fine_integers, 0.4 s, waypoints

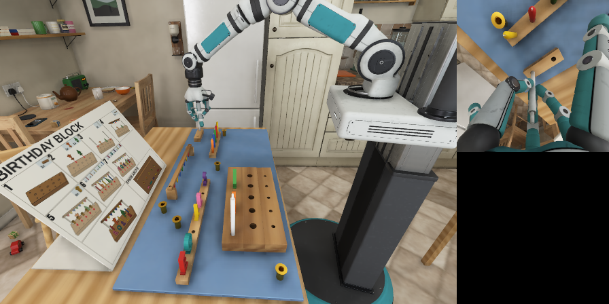R 718 -60 97, 0 0 -100, 98 21 0, 6, tips 0 -11 147, 110 -36 131, 7 8 147, -7 9 147, -109 -35 133. Base. Camera 311 825 473, 25 -83 -51, -96 -27 -2
71839,-5976,9690,-19701,-24452,64,587,0,-1093,14678,11046,-3577,13150,672,847,14685,-664,885,14698,-10886,-3517,13297,0,0,0

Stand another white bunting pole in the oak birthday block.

71403,-5425,13368,-19691,-24554,75,0,0,-451,14295,10098,-3283,13943,350,452,14408,-350,477,14417,-10197,-3273,13840,2,-29,-1
